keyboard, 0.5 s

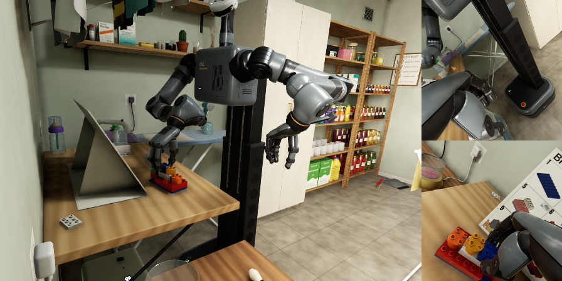R -144 280 784, 1 100 -1, -69 0 -73, 25, tips 17 24 123, 25 65 125, 6 66 124, -14 43 56. L 231 228 732, 0 100 -1, 48 -1 -88, 41, tips 17 -18 123, 26 -76 124, 6 -75 124, -13 -40 67. Base. Camera 347, 1 23 97, 100 -5 0

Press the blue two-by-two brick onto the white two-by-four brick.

R> f3 thumb -5 -35 12 index 1 19 6 middle 0 15 6
